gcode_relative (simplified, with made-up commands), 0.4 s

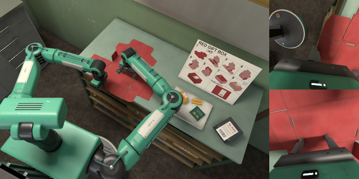R 642 -58 15, 0 0 -100, 9 100 0, 76. L 472 61 11, -9 1 -100, 99 -8 -9, 0. Base. Camera 32 -320 1060, 44 15 -88, 41 -91 5

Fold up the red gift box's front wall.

T1 G91 G1 X0.0 Y0.0 Z0.0 A0.0 B0.0 C0.0 S77.0
T2 G91 G1 X4.3 Y-0.1 Z0.2
